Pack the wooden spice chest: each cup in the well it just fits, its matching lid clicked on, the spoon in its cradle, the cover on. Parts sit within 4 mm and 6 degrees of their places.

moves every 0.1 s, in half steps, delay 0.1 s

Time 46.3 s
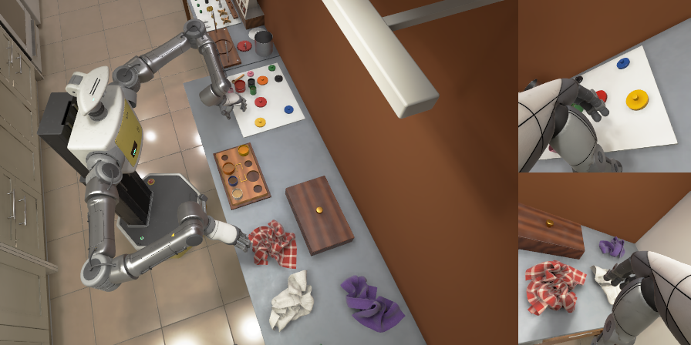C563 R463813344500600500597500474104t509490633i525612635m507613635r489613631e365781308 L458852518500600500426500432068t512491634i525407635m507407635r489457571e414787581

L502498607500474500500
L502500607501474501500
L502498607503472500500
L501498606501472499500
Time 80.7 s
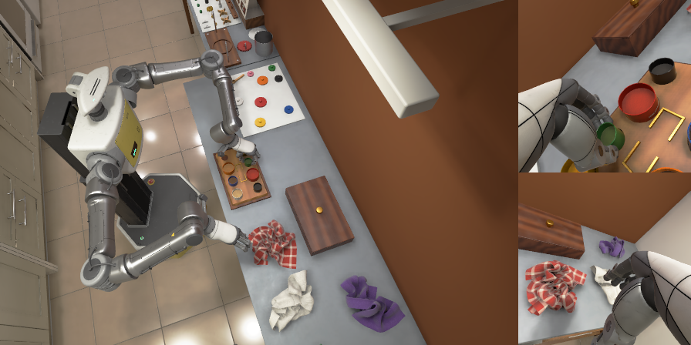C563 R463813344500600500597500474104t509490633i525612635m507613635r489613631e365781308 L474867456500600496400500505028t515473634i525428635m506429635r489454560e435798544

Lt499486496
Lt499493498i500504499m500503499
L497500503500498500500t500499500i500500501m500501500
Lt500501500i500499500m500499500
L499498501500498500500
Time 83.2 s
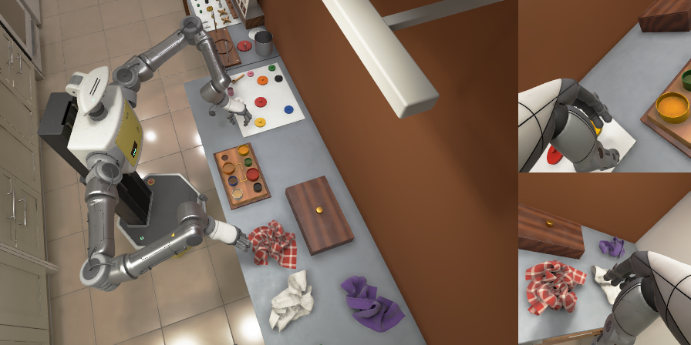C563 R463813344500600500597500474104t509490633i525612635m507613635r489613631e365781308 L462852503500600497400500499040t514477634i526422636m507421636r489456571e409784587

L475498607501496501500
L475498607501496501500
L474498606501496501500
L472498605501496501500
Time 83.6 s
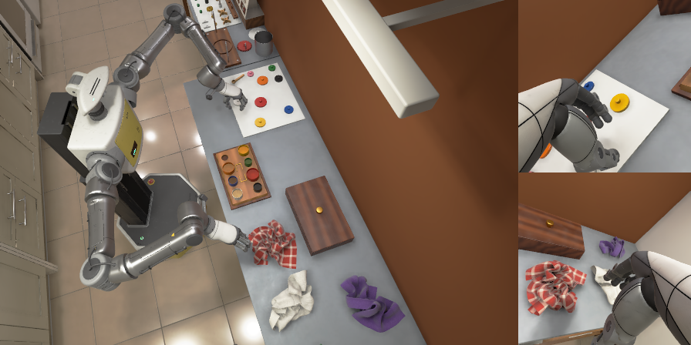C563 R463813344500600500597500474104t509490633i525612635m507613635r489613631e365781308 L457852527500600498400500497040t514477634i526422636m507421636r489456571e388780601

L474500606501496501500
L475500605
L475502602501496499500
L476508597501496499500
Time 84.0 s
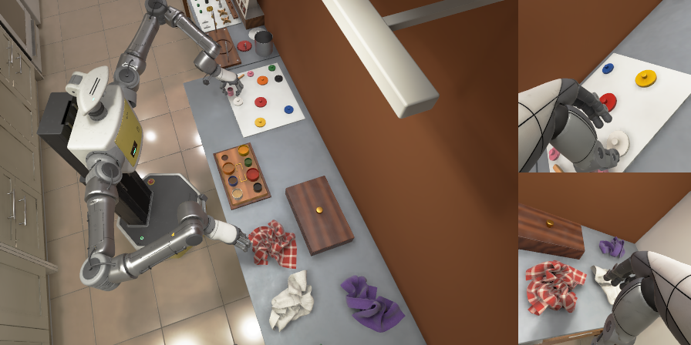C563 R463813344500600500597500474104t509490633i525612635m507613635r489613631e365781308 L451852550499600499400499495040t514477634i526422636m507421636r489456571e367774608

L481518577501496501500
L489530544
L495530517500500500500
L497514503
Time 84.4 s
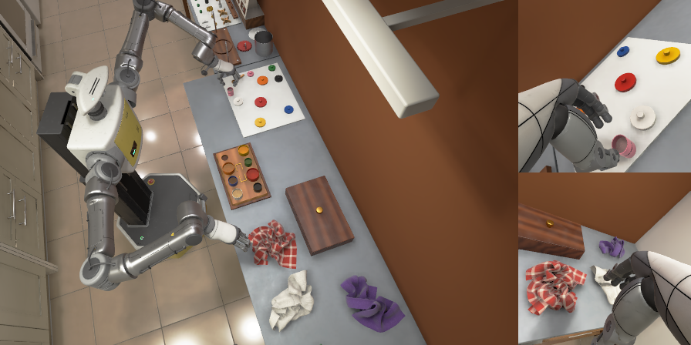C563 R463813345500600500597500474104t509490633i525612635m507613635r489613631e365781308 L447856566499600500400499492040t514477634i526422636m507421636r489456571e356771610

L497502500
hold
hold
hold
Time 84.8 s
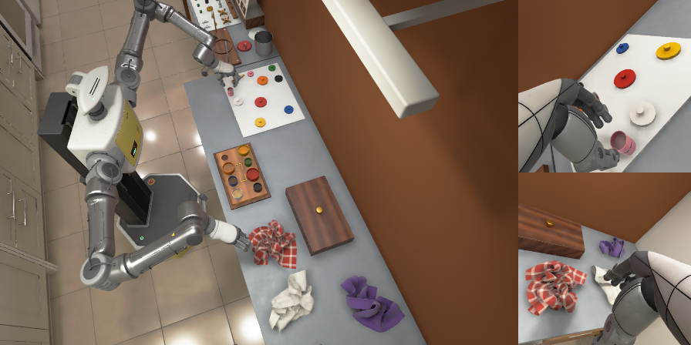C563 R463813344500600500597500474104t509490633i525612635m507613635r489613631e365781308 L447858567500600500400500493040t514477634i526422636m507421636r489456571e356771610

L499498499
L500498497
hold
hold
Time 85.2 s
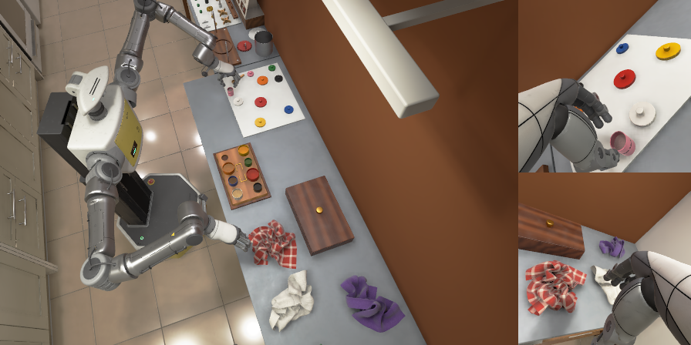C563 R463813345500600500597500474104t509490633i525612635m507613635r489613631e365781308 L447858567500600500400500492040t514477634i526422636m507421636r489456571e356772610

hold
L497514497
L497530497
L499536499
L499534501
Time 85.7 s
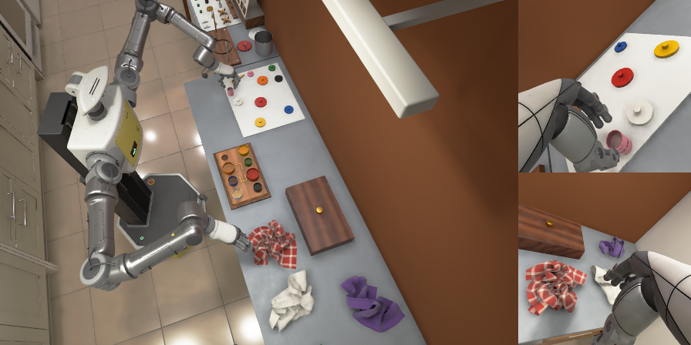C563 R463813344500600500597500474104t509490633i525612635m507613635r489613631e365781308 L447861566500600500400500493040t514477634i526422636m507421636r489456571e358773610

L497528500
L497520500e511504499
hold
hold
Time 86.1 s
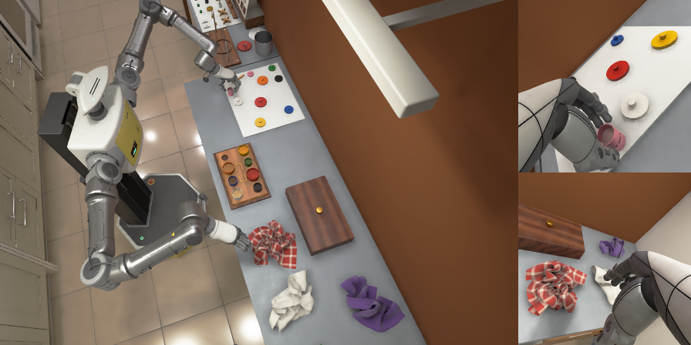C563 R463813345500600500597500474104t509490633i525612635m507613635r489613631e365781308 L447868566499600500400499493040t514477634i526422636m507421636r489456571e360775610

L497498500
hold
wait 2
L499498499500498500500t501497500i500504500m500504500
Lt501495500i500505500m500506500
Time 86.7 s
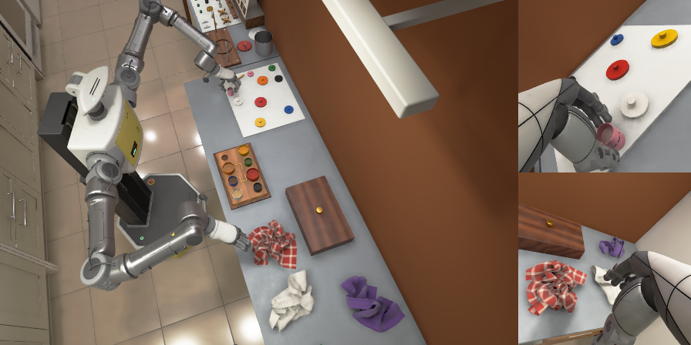C563 R463813345500600500597500474104t509490633i525612635m507613635r489613631e365781308 L447868566500600500400500492040t514477634i526422636m507421636r489456571e360775610

Li500505500
Lt501496500i500506500m500506500
Lt501496500i500505500m500506500
Li500506500m500506500
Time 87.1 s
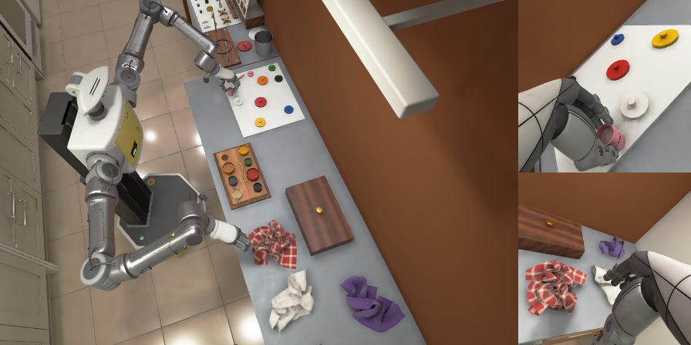C563 R463813345500600500597500474104t509490633i525612635m507613635r489613631e365781308 L447868566500600500400500492028t515473634i526428636m507428636r489456571e361775610

Lt500501500i500506500m500500499
Lt500496499i500502499m499503498
L499500501t501489498i499503499m499505498r500500498
L499496501t501485497i499503498m499506498r500500497
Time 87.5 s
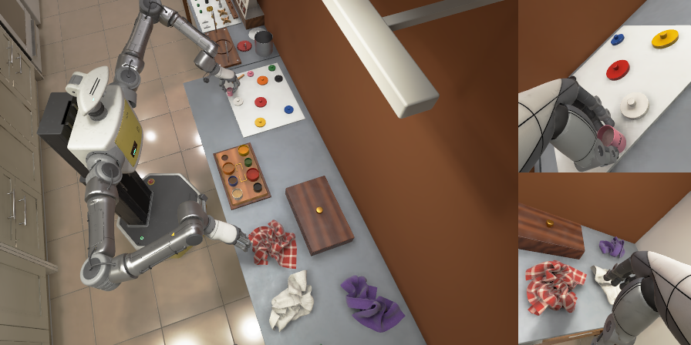C563 R463813344500600500597500474104t509490633i525612635m507613635r489613631e365781308 L447868566500600500400500492026t515473634i526432636m507430635r489456571e361775610

L497476500t501487497r500500497
L497452494500502500500t501488497i499506498m500507498r500500497
L497440470t501489497r500500497
L497440441497502500500t501489498r500500497
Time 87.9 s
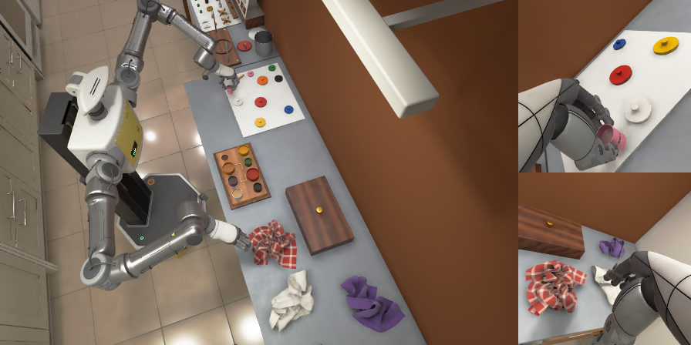C563 R463813345500600500597500474104t509490633i525612635m507613635r489613631e365781308 L447861565499600500400499492024t515471634i526431635m506430635r489456567e359773610

L496462415496504499500t501488497r500500497
L495486401496504499500t501486496i499507498m500508497r500499497
L495496395496504502500t501484496r500499497
L496498394496504502500t501484496i499508498m500509497r500499497e584522479
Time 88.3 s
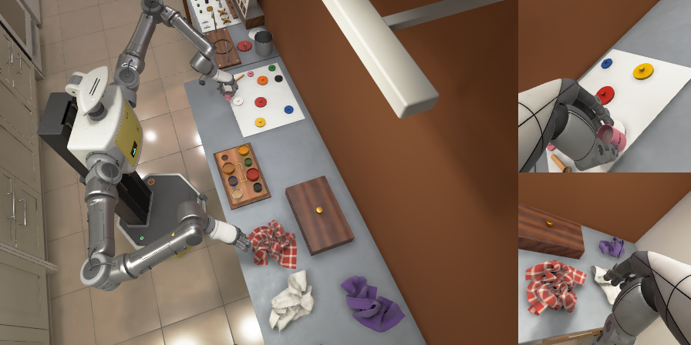C563 R463813344500600500597500474104t509490633i525612635m507613635r489613631e365781308 L446855549500600498400500494024t515471634i526431635m506431635r489456564e365774609

L495498395496504499500t501484496r500499498
L493498394496504499500t501484496r500499498
L493498394494504500500t501484496r500499499
L493498394496504502500t501484496r500499499
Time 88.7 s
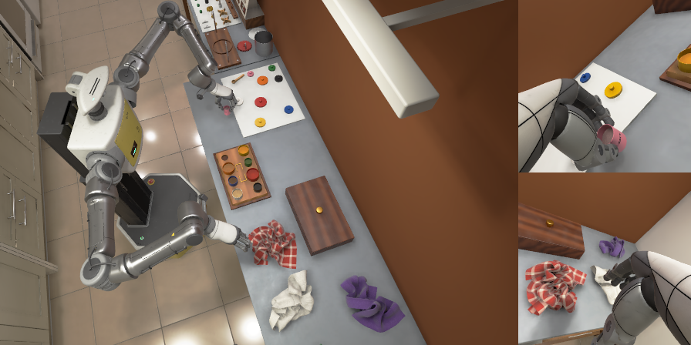C563 R463813344500600500597500474104t509490633i525612635m507613635r489613631e365781308 L446855522500600494400500498024t515471634i526432635m507431636r489454561e383779603

L495500395497504500500t501484496
L495498395496504499500t501484496e593524430
L493498394494504500500t501484496
L494498397496504499500t501484496
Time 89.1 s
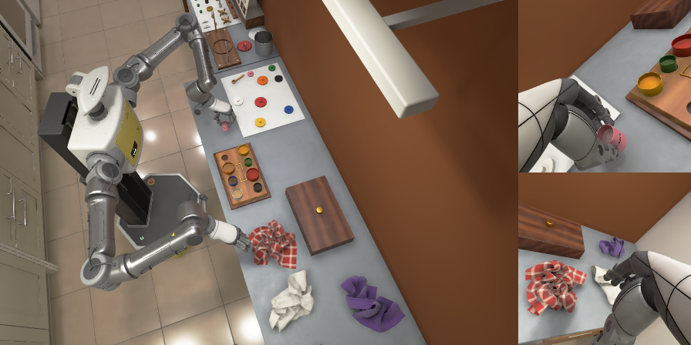C563 R463813344500600500597500474104t509490633i525612635m507613635r489613631e365781308 L445855499499600491400499500024t515471634i526432635m507431636r489454560e404786590

L494498397496504499500t501484496m500509496
L494500397494504500500t501484496
L495504401494504500500t501484496
L494512414496504499500t501484496
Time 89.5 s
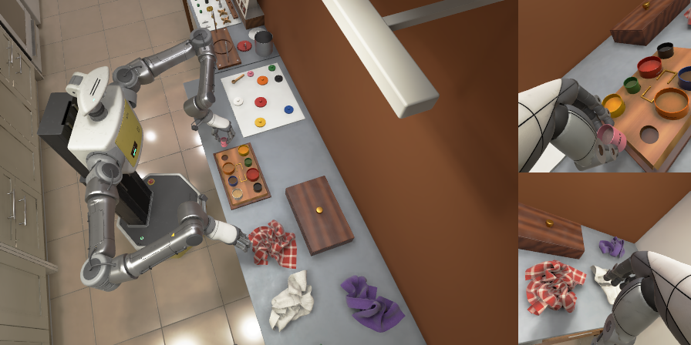C563 R463813344500600500597500474104t509490633i525612635m507613635r489613631e365781308 L445855475499599488400499503024t515471634i526432635m507431635r489454560e422791572

L494526444t501484496
L494532473t501484496
L497522494t501484496
Lt501484496
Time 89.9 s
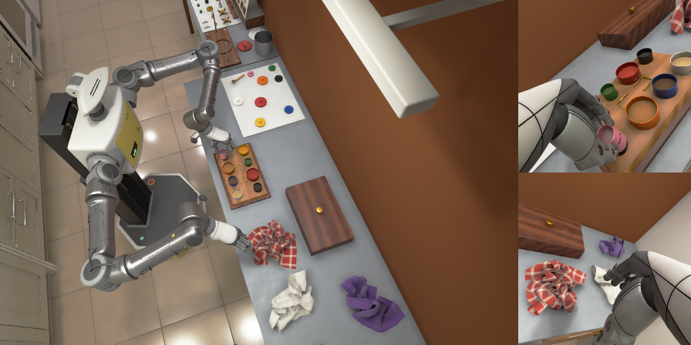C563 R463813344500600500597500474104t509490633i525612635m507613635r489613631e365781308 L444861464499599487400499505024t515471634i526432635m507431635r489454560e429797559

Lt501484496
Lt501484496
Lt501484496
Lt501484496
